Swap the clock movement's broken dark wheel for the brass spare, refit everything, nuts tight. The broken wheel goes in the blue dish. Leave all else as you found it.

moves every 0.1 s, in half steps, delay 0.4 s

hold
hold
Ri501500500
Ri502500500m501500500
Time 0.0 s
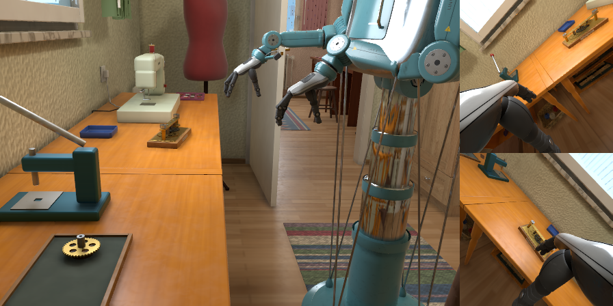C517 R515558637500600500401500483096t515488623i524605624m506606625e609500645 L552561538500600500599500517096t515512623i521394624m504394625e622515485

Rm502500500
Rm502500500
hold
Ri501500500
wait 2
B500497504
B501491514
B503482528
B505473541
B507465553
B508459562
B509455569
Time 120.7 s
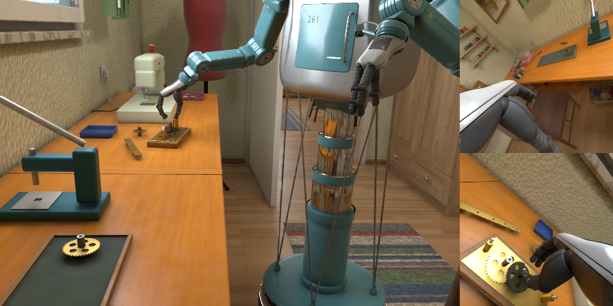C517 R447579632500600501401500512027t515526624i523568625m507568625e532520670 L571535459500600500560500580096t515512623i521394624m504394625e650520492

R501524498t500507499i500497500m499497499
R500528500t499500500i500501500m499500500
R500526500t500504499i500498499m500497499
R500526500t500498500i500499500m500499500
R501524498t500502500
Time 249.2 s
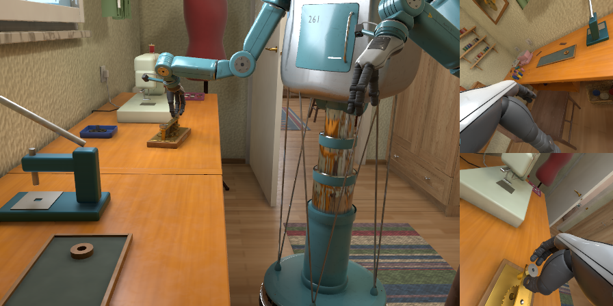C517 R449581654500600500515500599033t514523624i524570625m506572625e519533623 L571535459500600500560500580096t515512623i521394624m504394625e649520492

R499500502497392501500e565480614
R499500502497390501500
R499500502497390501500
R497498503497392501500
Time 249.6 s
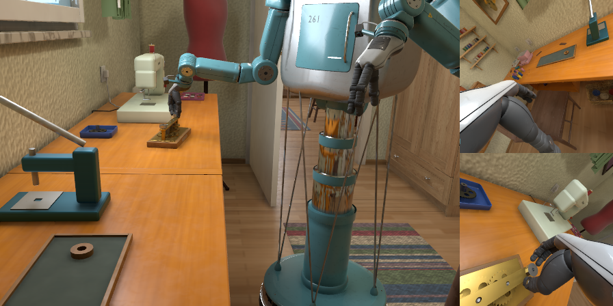C517 R450581654501600501441500581033t515523624i524570625m506571625e537536640 L571535459500600500560500580096t515512623i521394624m504394625e650520492

R497498503497398501500
R497498503497408501500
R497498503498416499500
R497498503498424499500
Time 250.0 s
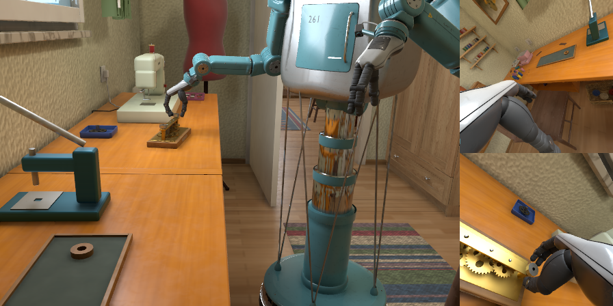C517 R450582653500600501401500515033t515523624i524570625m506571625e544525667 L571535459500600500560500580096t515512623i521394624m504394625e649520492

R495496506498430499500e429424536
R492496508498434499500e445468506
R494496504498424499500
R496498500499412502500
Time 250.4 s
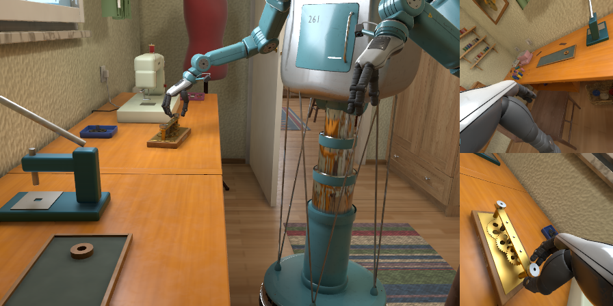C517 R450582653500600501411501454033t515523624i524570625m506571625e533504686 L571535459500600500560500580096t515512623i521394624m504394625e650520492

R496498498497404501500
R496498498500396500500
R496498500500394500500
R497498501500396500500
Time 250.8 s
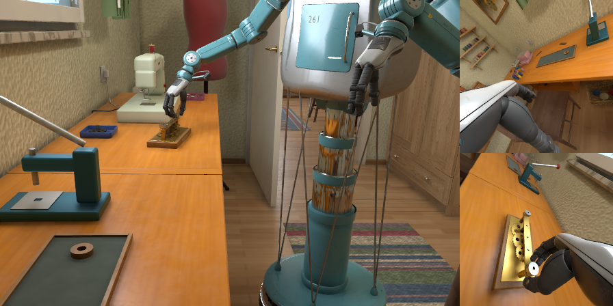C517 R450582654500600501448501415033t515523624i524570625m506571625e523502684 L571535459500600500560500580096t515512623i521394624m504394625e649520492

R498496504500414500500
R498496504503452499500
R501498503503484499500
R501500503
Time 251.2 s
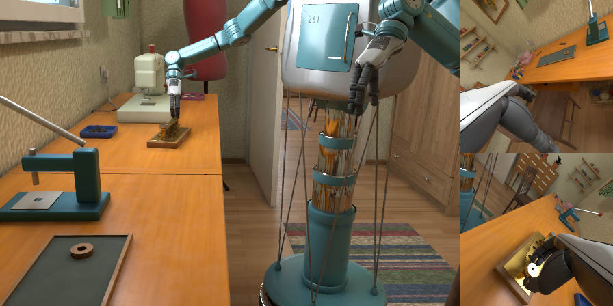C517 R450582653500600499519499402033t515523624i524570625m506571625e504503672 L571535459500600500560500580096t515512623i521394624m504394625e649520492

hold
hold
Rt501501500i500499500m500499500
Rt501504500i500496500m500495500
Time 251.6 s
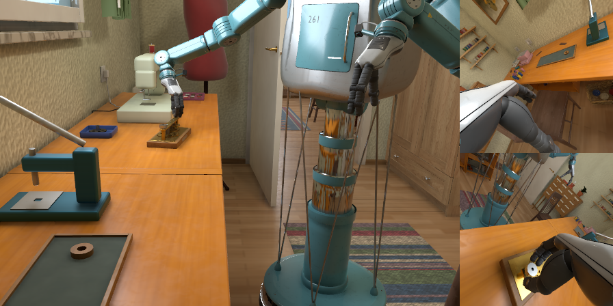C517 R450581654500600499539499408033t515523624i524570625m506571625e498503666 L571535459500600500560500580096t515512623i521394624m504394625e649520492

hold
Rt500504500i500496500m500495500
Rt500503500i500496500m500495500
Rt500503500i500496500m500495500
Rt500503500i500495500m500498500
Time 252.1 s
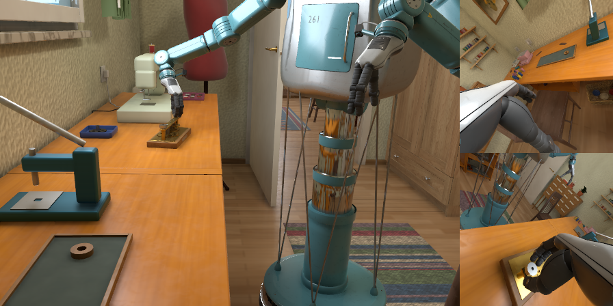C517 R449581654500600500539500408028t515525624i524568625m506568625e498503666 L571535459500600500560500580096t515512623i521394624m504394625e649520492

Rt499500500i500499500
Rt500505499i499498499m500497499
Rt501510497i499496498m500495497
R500500500500502500500t501512497i499494498m500493497
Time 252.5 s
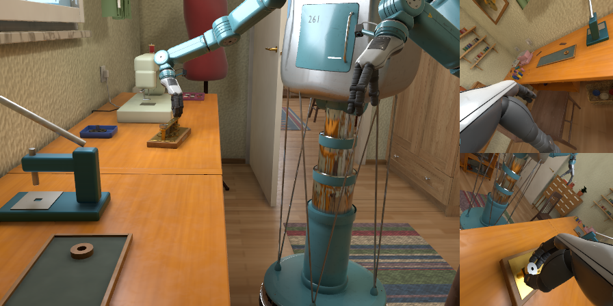C517 R449581654500600500539500408021t515528624i524564626m506564626e498503666 L571535459500600500560500580096t515512623i521394624m504394625e649520492

R500502500502530501500
R500502500500568500500t501511497i499493498
R502500501500596500500
R502500501500606500500
R502500501500606500500e590488562
R500500500499600502500
R500500500499592502500t503512497
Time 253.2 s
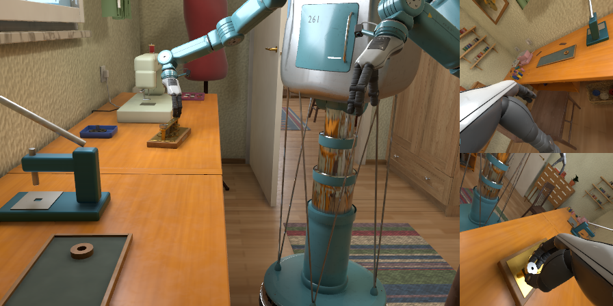C517 R449582654500600500509500400018t514529624i524564625m507562625e509503676 L571535459500600500560500580096t515512623i521394624m504394625e649520492

R500500500499580502500
R501500498497568501500e533492515
R502500496497562501500e548532495
R502500496497568501500
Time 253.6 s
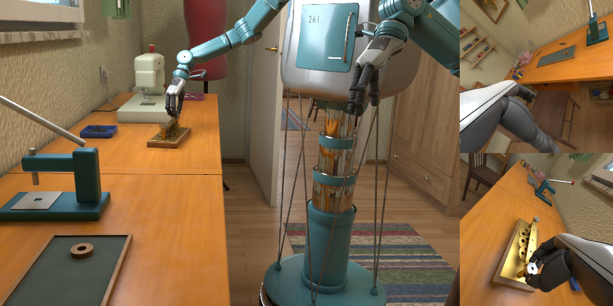C517 R449582654501600501440501420018t514529624i524563625m507562625e524499687 L571535459500600500560500580096t515512623i521394624m504394625e649520492

R499500497499576502500
R499500497500584500500
R499500497500594500500t504512497
R499502497500604500500
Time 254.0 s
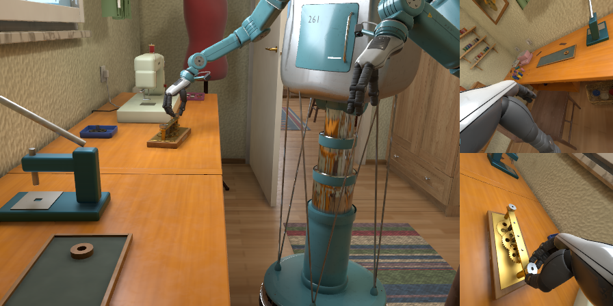C517 R450581654501600500410501457018t514529624i524563625m507562625e533504686 L571535459500600500560500580096t515512623i521394624m504394625e649520492

R497500497502610501500
R497500497502612501500
R497502497501610498500e448542381
R497502497501610498500e429522398
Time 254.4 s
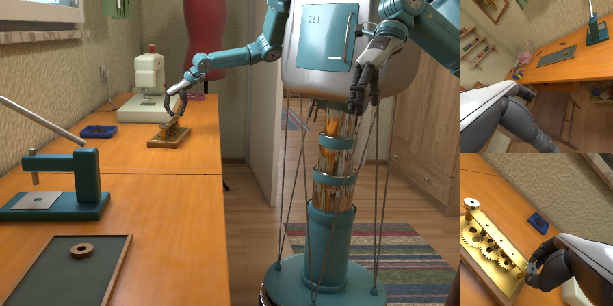C517 R450581654500600500402500518018t515529624i524563625m507562625e543525667 L571535459500600500560500580096t515512623i521394624m504394625e649520492

R497500497501610498500
R497500497500610500500
R497500497500610500500t505514496i499496499m499496499
R497500497501610498500
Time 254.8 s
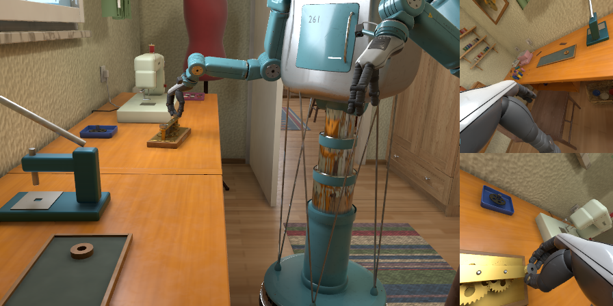C517 R450582654500600500443500582019t515528624i524562625m507561625e535535643 L571535459500600500560500580096t515512623i521394624m504394625e649520492

R496500498501610498500
R496500498501610498500
R496500498499610497500
R496500498498600499500t503509498i499497499m500497499
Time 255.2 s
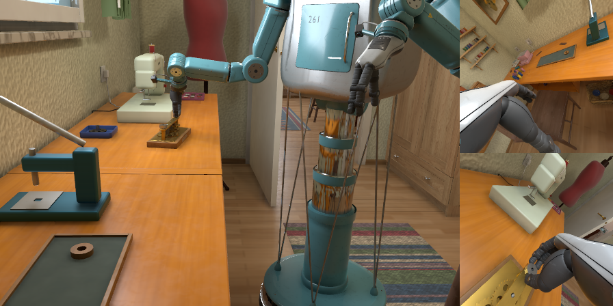C517 R450582654499600500517501598019t514528624i524562625m506562625e517532626 L571535459500600500560500580096t515512623i521394624m504394625e649520492

R499500497498562499500t501503500i500499500m500499500
R499500497498524499500t500499500i500501500m500500499
R499500497498506499500t500498500i500502500m500501500
R499500497498492499500t500498500i500502500m500501500
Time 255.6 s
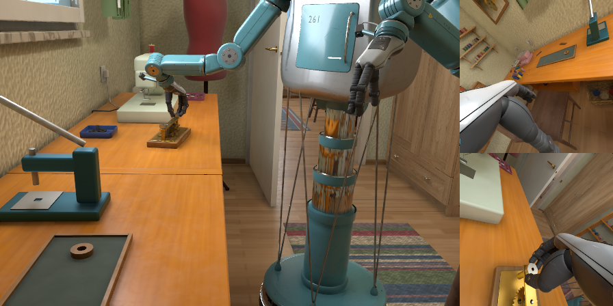C517 R450582654500600500582500558019t515529624i524563625m506562625e496519623 L571535459500600500560500580096t515512623i521394624m504394625e649520492

R499500497498454499500t500497500i500503500m500502500
R501502498500414500500t500496500i500505500m500506500
R501502498500394500500m500507499
R501500498500390500500m501505500
